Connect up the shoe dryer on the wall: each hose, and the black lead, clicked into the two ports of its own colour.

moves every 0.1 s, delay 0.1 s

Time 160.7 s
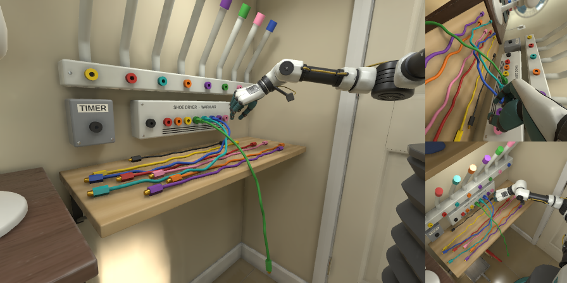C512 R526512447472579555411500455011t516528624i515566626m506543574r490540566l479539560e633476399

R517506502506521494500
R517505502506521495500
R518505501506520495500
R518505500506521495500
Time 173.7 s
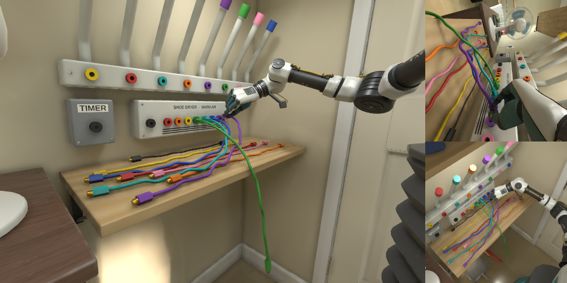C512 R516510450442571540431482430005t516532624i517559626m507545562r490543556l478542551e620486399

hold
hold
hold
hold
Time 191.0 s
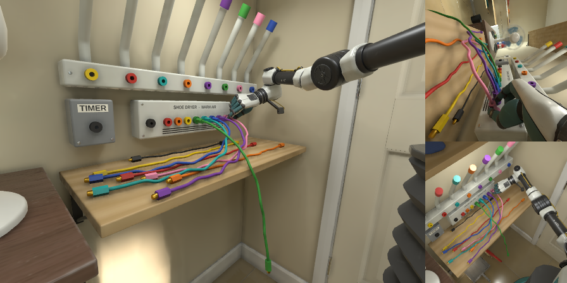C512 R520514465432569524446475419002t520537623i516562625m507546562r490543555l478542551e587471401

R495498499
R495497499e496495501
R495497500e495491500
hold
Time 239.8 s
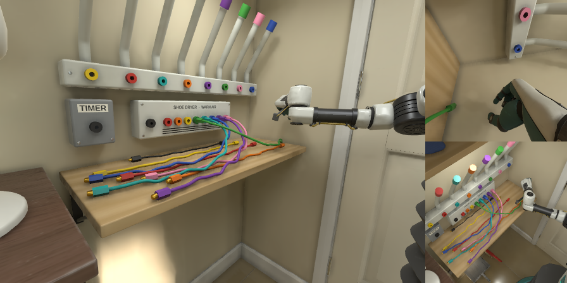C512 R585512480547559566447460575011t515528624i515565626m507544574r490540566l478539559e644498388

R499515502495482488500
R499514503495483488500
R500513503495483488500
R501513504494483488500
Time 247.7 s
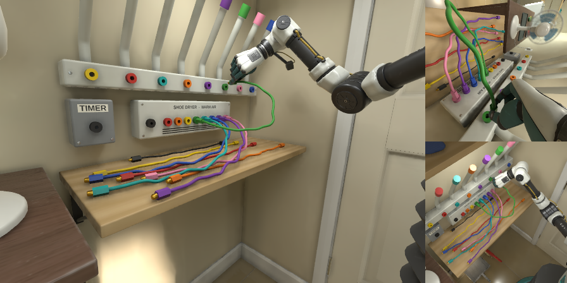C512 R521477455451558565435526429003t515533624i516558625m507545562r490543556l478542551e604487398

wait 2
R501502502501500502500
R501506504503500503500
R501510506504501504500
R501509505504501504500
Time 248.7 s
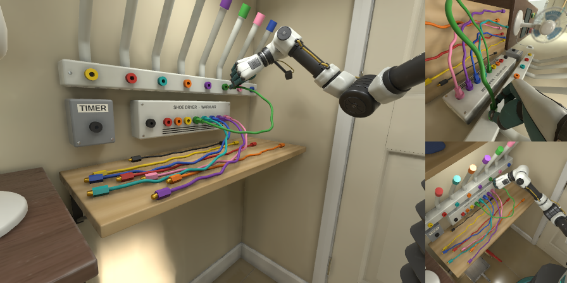C512 R521481458449551569432526431003t515534624i516559625m507545562r490543556l478542551e610489397

R501498499
R500498500500499500500
R499498501500498499500
R496498502
R494498504500498499500
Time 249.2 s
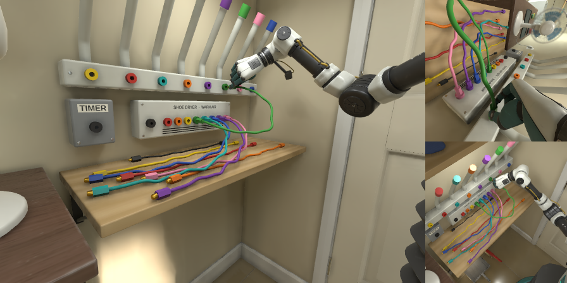C512 R521482459448552568434526430003t516534624i516559625m507545562r490543556l478542551e608489397

R493498505
R494498504
R496498502
hold
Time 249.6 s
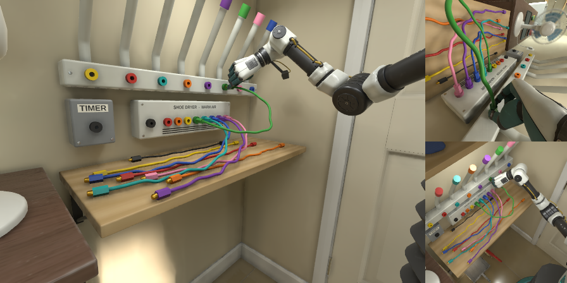C512 R519482461448552567435527429003t517534624i516559625m507545562r490543556l478542551e603488397

hold
hold
hold
R498498504499496499500
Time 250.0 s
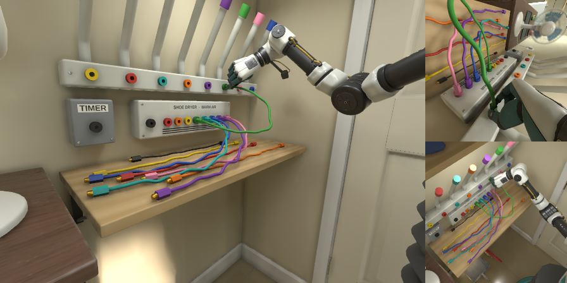C512 R518481461448552567435527429003t518534624i516559625m507545562r490543556l478542551e603488397

R496498507498493499500t502533484
R494497509498493499500
R492498509499495499500
Ri507466481
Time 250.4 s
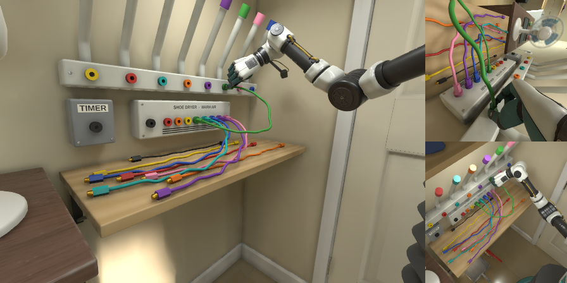C512 R518481462443555561441526423003t518534624i516559625m507545562r490543556l478542551e598484397

hold
hold
hold
hold
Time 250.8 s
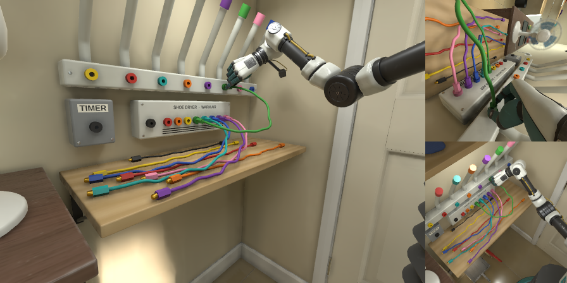C512 R517481463443555561442526422002t519535623i516560626m507545562r490543556l478542551e597483397

hold
hold
hold
hold
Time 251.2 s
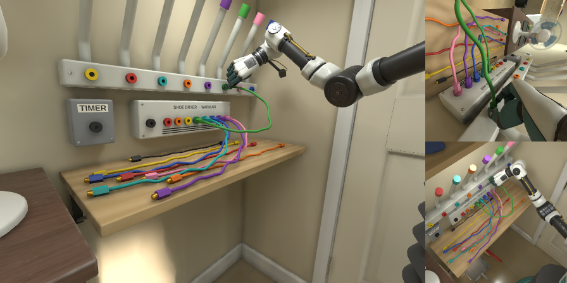C512 R517481463443555561442526423002t519535623i516560626m507545562r490543556l478542551e597483397

hold
hold
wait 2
R498499502t500520492i504477490
R500500500t500503499i501496499
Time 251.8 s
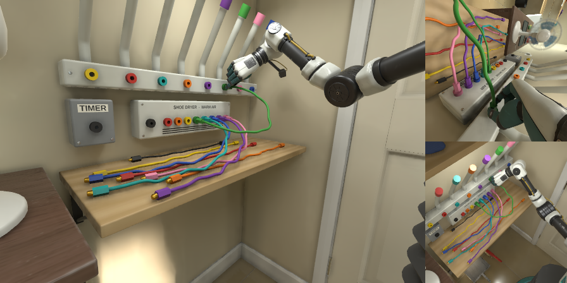C512 R517481463443555561442526423002t519535623i516560626m507545562r490543556l478542551e597483397

R501500499t500498500i500502500
R501499497t500496500i500503500
R504495493t500495500i500505499m500500502r500499501l500499501
R508489488499501500500t498494501r500499502
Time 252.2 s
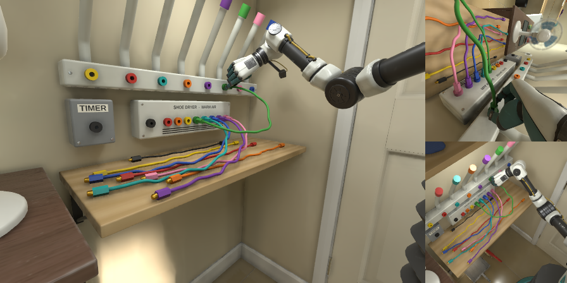C512 R517481462443555561442526423009t519531623i516564626m507545563r490543556l478542551e599484398

R514482480495504501500t497496501m500499505r500499505l500499504
R517480473491507501500t497499501i499500501m499500506r500499504l500499504
R516484468486510500500i499499500m499500506r500499507l501499506
R513491466484512500500t499501500l501499504
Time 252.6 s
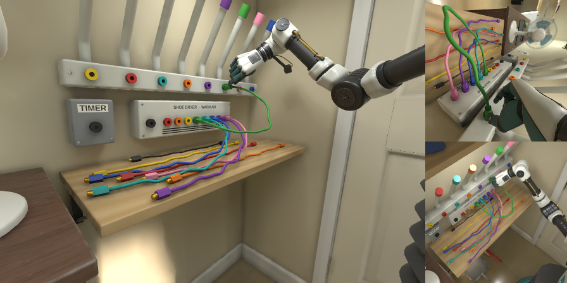C512 R523476454447560560436518426013t516528624i515566626m506545569r490541561l478540556e608484399

R509499468482513500500m500500502r500499504l501499504
R506505470482513500500m500500502r500500502l500500502
R504508473482512500500l500500501
R502510474482512500500m500500502
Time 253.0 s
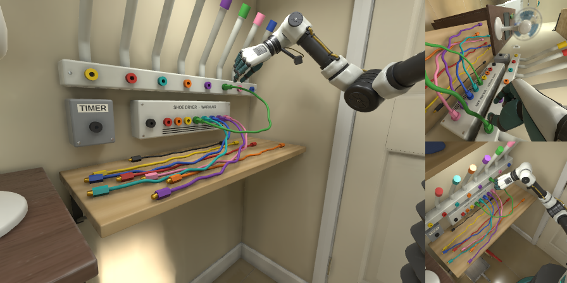C512 R525477444456572554425504434012t515528624i515566625m506545572r490540566l479539559e617485399

R501510476482513500500
R500510476482513501500
R500510477482513500500m500499501
R500511477483513500500
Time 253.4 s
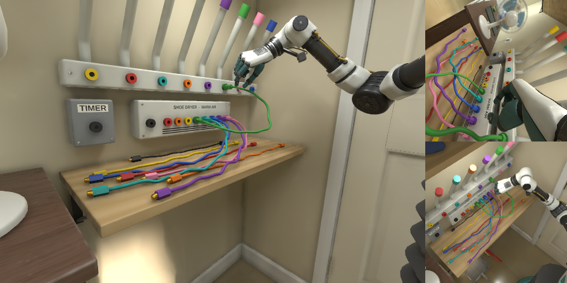C512 R526482434463583543416489448012t515528624i515566625m506544573r490541566l479539559e622487399

R500512477483513500500m500499501
R500513476483513500500
R501514476483513500500
R501515475483513500500
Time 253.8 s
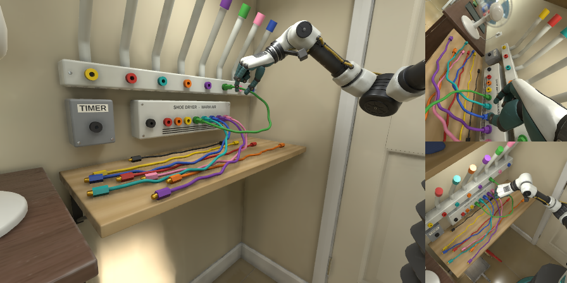C512 R526488425470591527408479469011t515528624i515566625m506543574r490541566l479539559e627488398

R502516476485511500500
R502514477487509500500
R502512481491507500500
R502509485494505500500
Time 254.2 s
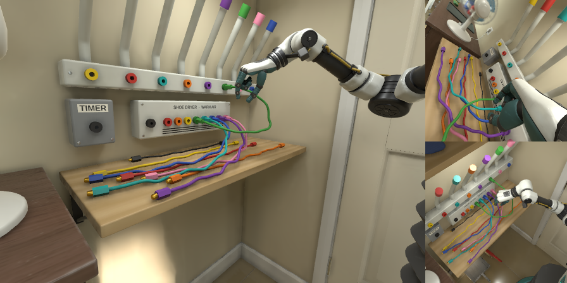C512 R526494417472595516405475483011t515528624i515566625m506543574r490541566l479539559e632489397

R501504491497503500500
hold
hold
hold
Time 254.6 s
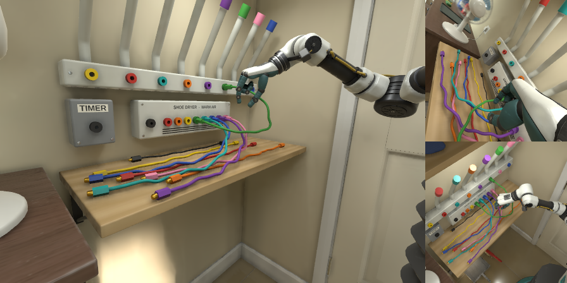C512 R527496414472595513404474488011t515528624i515566625m506543574r490541566l479539559e634489396

hold
hold
R500499499
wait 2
R500498499 B501503500
B506512501
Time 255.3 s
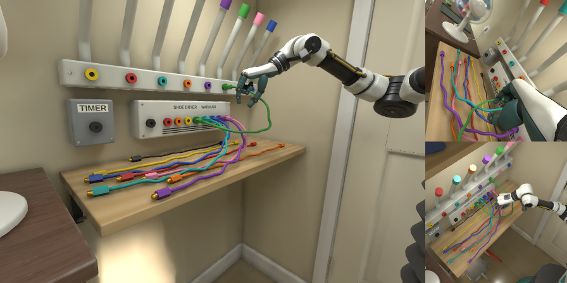C512 R526496414472595513404474488011t515528624i515566625m506543574r490541566l479539559e633489396

B513525501
B519538502
B524549502
B527556503
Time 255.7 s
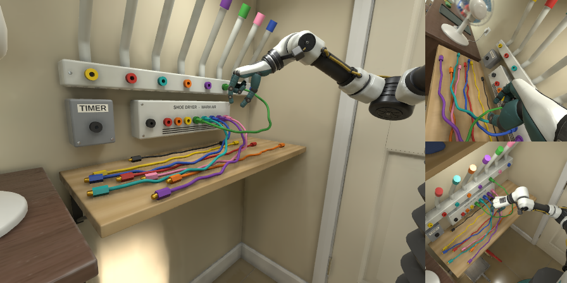C512 R514496404472595513404474488011t515528624i515566625m506543574r490541566l479539559e620490387

B528558502
B527556503
B525549502
B520539502
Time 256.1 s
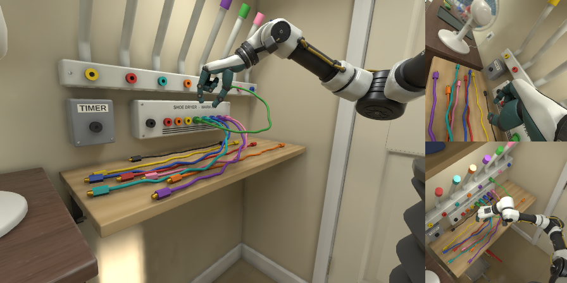C512 R493496387472595513404474487011t515528624i515566625m506543574r490541566l479539559e601489371

B514528501
B507515501
R503498500
hold
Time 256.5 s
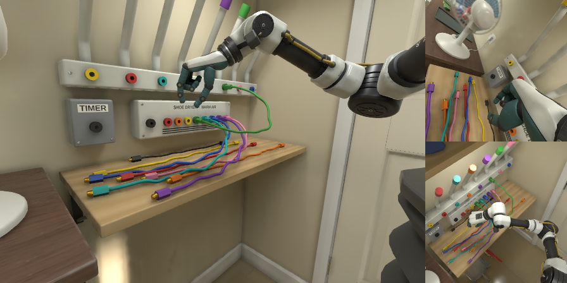C512 R486496382472595513404474487011t515528624i515566625m506543574r490541566l479539559e595488366

hold
hold
hold
hold
